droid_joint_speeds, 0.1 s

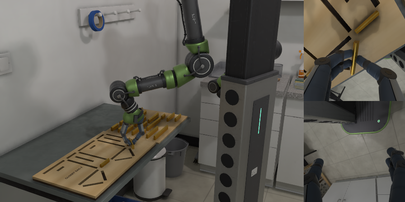R joints 0 -28 84 0 -112 0, 71 -221 804, -28 0 -96, 96 0 -28, 126, tips 0 -75 146, 12 74 147, -12 74 147. L joints 53 -19 97 7 -112 12, 205 369 866, 5 9 -100, -44 -89 -10, 4, tips 0 11 144, 12 -10 146, -12 -10 146. Torso joints 827. Base. Camera -803 1182 1484, 70 -64 -32, -68 -73 -1

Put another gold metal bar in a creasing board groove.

[0.00, 0.00, 0.00, 0.00, 0.00, 0.00, 0.00, 0.000, 0.000, 0.000, 0.000, 0.000, 0.000, 0.000, 0.000, 0.000, 0.08, -0.04, 0.03, 0.03, 0.04, -0.05, 1.00, 0.000, 0.000, 0.000, 0.000, 0.000, 0.000, 0.000, 0.000, 0.000, 0.000, 0.000, 0.000, 0.00]
